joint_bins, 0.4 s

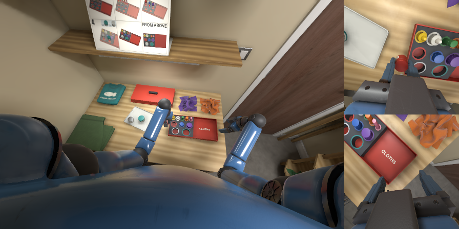R joints 26 6 105 26 -105 -73, 479 -309 128, 25 34 -91, 82 -57 0, 94. L joints -16 9 96 0 -105 16, 476 107 82, 0 1 -100, 0 -100 -1, 35. Torso joints 747. Base. Camera 97 9 856, 50 7 -86, 14 -99 0

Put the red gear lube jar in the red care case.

128 128 128 128 128 128 255 110 143 106 128 135 146 85 128 128 128 128
